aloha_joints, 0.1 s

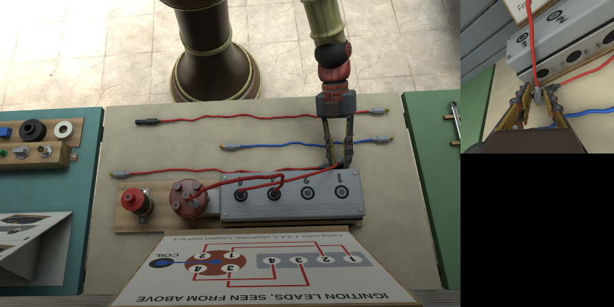R joints -19 52 61 31 61 -25 -8, 860 181 41, 78 -13 -61, -46 -78 -42, 28. Torso joints 438. Camera 1055 -133 882, -34 4 -94, 31 95 -7
[-0.337, 0.901, 1.064, 0.545, 1.069, -0.444, -0.144, 0.21, 0.438]

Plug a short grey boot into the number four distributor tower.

[-0.337, 0.901, 1.064, 0.545, 1.069, -0.444, -0.144, 0.00, 0.438]
